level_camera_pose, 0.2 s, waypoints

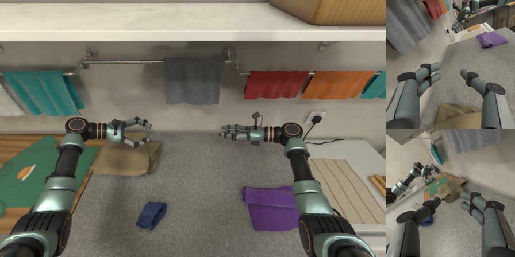R 128 489 498, -95 20 26, 32 43 85, 36, tips 0 -27 146, 12 26 146, -12 26 146. L -185 489 497, 91 31 27, 12 42 -90, 36, tips 0 27 145, 12 -26 147, -12 -26 147. Base. Head 0 43. Camera 883, 0 68 73, 100 0 0
R532622374405520526532543585036t500500500i500500500m500500500 L454622374591531527512542410036t500500500i500500500m500500500 B500500500 E500500

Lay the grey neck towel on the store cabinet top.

R532621375406518528533553578036 L454621375592528528520528406036i500499500
